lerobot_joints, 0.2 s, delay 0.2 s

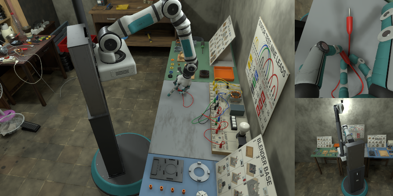R joints 4 63 102 27 32 20, 483 29 18, -21 26 -94, 60 -72 -33, 24, tips 0 -20 146, 104 -34 137, 12 16 145, -12 16 145, -102 -33 138. Torso joints 840. Base. Camera -13 -1097 1017, 17 74 -66, 96 -28 -7
{"j1.pos": 4.4, "j2.pos": 62.5, "j3.pos": 102.2, "j4.pos": 27.3, "j5.pos": 31.9, "j6.pos": 20.4, "grip.pos": 15, "thumb_x.pos": 0.0, "thumb_y.pos": -19.6, "thumb_z.pos": 145.5, "index_x.pos": 103.5, "index_y.pos": -33.9, "index_z.pos": 136.8, "middle_x.pos": 12.0, "middle_y.pos": 16.4, "middle_z.pos": 144.7, "ring_x.pos": -12.0, "ring_y.pos": 16.1, "ring_z.pos": 144.7, "little_x.pos": -101.5, "little_y.pos": -32.7, "little_z.pos": 138.4, "t1.pos": 840.0, "forward.pos": 0.0, "left.pos": 0.0, "turn_left.pos": 0.0}

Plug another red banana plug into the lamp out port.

{"j1.pos": 7.2, "j2.pos": 66.0, "j3.pos": 96.2, "j4.pos": 28.5, "j5.pos": 42.2, "j6.pos": 17.6, "grip.pos": 15, "thumb_x.pos": 0.0, "thumb_y.pos": -18.9, "thumb_z.pos": 144.5, "index_x.pos": 101.6, "index_y.pos": -33.4, "index_z.pos": 138.2, "middle_x.pos": 12.0, "middle_y.pos": 17.4, "middle_z.pos": 145.0, "ring_x.pos": -11.9, "ring_y.pos": 16.6, "ring_z.pos": 145.0, "little_x.pos": -101.3, "little_y.pos": -32.5, "little_z.pos": 138.6, "t1.pos": 840.0, "forward.pos": 0.1, "left.pos": 0.1, "turn_left.pos": 0.0}
